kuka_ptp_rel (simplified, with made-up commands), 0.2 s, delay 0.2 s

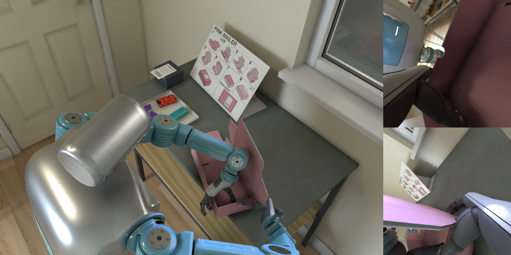R joints 85 43 -130 75 -140 -44 -33, 512 -139 68, -23 97 3, 85 21 -49, 90, tips 2 -7 122, 21 98 125, 4 99 125. L joints 78 -14 -89 45 102 -93 -152, 416 -102 27, 2 -38 -93, 91 -37 17, 89, tips 19 4 124, 21 -87 125, 4 -113 124. Torso joints 284. Base. Camera -59 -551 1173, 41 54 -74, 79 -61 0

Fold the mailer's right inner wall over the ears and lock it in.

R: PTP_REL {A1 0.15, A2 0.17, A3 -0.04, A4 0.25, A5 -0.04, A6 0.07, A7 -0.01}
R: GRIP(73.1)
R: SET_thumb({thumb_x 1.5, thumb_y 1.9, thumb_z 0.8})
L: PTP_REL {A1 0.00, A2 0.07, A3 -0.01, A4 0.19, A5 -0.01, A6 0.04, A7 0.11}
L: GRIP(88.4)
